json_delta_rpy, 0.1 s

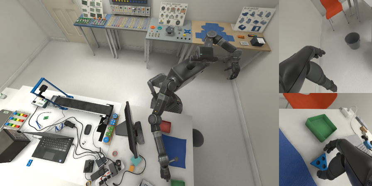R 572 -633 26, 0 1 -100, 93 -37 -1, 65, tips 14 7 124, 24 87 125, 7 87 125, -10 40 66, -21 39 60. L 247 472 211, 0 0 -100, -91 42 0, 96, tips 15 12 123, 21 -106 124, 4 -106 125, -13 -107 122, -28 -104 102. Base. Camera 331 -695 1163, -41 23 -88, 55 83 -3

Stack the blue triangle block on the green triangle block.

{"right": {"position": {"x": -0.2, "y": -0.2, "z": -3.1}, "grip": 0.68}}
